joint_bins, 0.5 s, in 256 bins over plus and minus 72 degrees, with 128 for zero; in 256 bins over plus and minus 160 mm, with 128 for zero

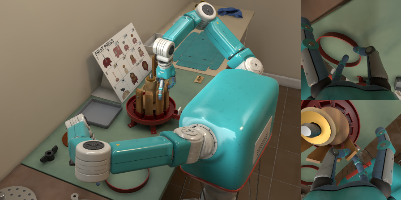R joints 127 39 -86 108 121 -91 -100, 344 -67 985, 3 -22 -98, -98 -17 1, 5, tips 0 -10 121, 75 0 122, 0 9 122, -75 0 121. L joints 95 87 -99 112 -61 77 68, 369 352 833, -29 -18 -94, 79 52 -34, 20, tips 0 17 123, 96 0 108, 0 -16 123, -93 0 111. Torso joints 315. Base. Camera -257 950 1760, 45 -67 -59, -83 -56 0

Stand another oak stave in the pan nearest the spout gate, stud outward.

127 127 127 129 127 129 129 0 128 111 144 128 128 128 128 149 155 128 128 128 128 128 128 128 128 128 128 40 128 128 128 128 128 128 128 128 128 128 128 128 128 128 128 128
